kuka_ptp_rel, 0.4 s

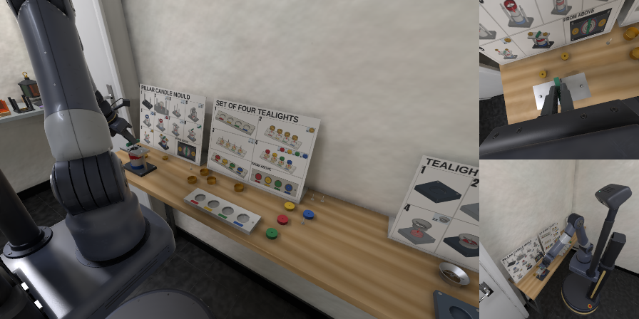R joints -61 34 98 -42 42 -89, 364 354 136, 49 -2 -87, 1 -100 3, 9. Torso joints 506. Base. Camera -91 -452 535, 73 46 -51, 54 -84 1

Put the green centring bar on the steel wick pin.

PTP_REL {A1 0.01, A2 1.10, A3 0.26, A4 -1.06, A5 -1.02, A6 1.39}
GRIP(0.0)
